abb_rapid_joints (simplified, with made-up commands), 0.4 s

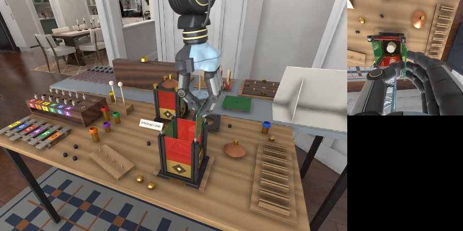R joints -11 23 -48 109 14 52 55, 575 -302 276, -1 -11 -99, -13 -99 11, 0, tips 0 -11 175, 30 9 178, 0 9 177, -30 9 177. Torso joints 481. Base. Camera 99 -362 541, 81 25 -53, 27 -96 -4
MoveAbsJ [-11.0,23.3,-47.9,109.2,14.4,52.5,55.0], v10, fine, tool0;
g_MoveTo 0.0;
Set_thumb [0.0,-11.0,175.1];
Set_index [30.3,8.7,177.6];
Set_middle [0.0,8.9,177.5];
Set_ring [-30.3,9.3,177.2];
Set_torso [480.8];
Set_base [0.0,0.0,0.0];

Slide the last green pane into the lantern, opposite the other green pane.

MoveAbsJ [-8.0,28.0,-44.5,111.8,18.3,46.3,52.5], v200, fine, tool0;
Set_thumb [0.0,3.8,168.2];
Set_index [30.3,-1.3,173.6];
Set_middle [0.0,0.0,173.5];
Set_ring [-30.3,1.4,174.4];
Set_base [0.1,0.0,0.0];
